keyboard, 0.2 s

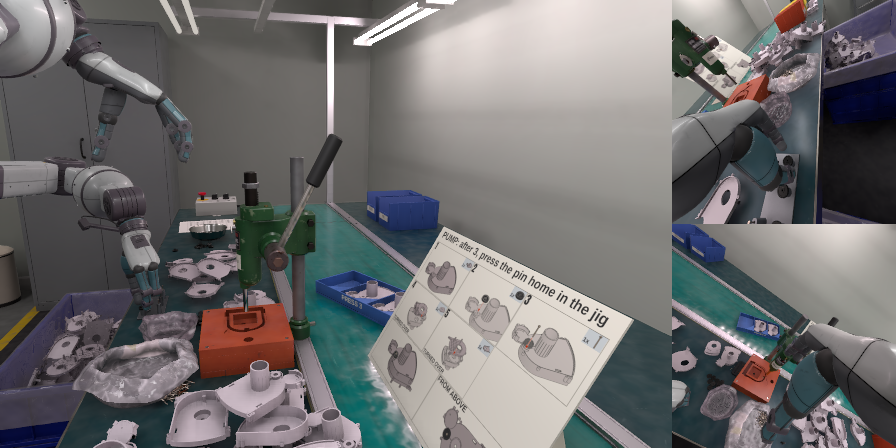R -351 59 801, 0 100 0, 96 0 27, 119, tips 21 -14 152, 30 130 154, 6 130 155. L -465 430 988, 0 100 -1, -71 0 71, 17, tips 22 -32 153, 23 -84 155, 9 -54 93. Base. Camera 1231, 0 23 97, 100 -1 0

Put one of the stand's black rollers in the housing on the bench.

L> f4
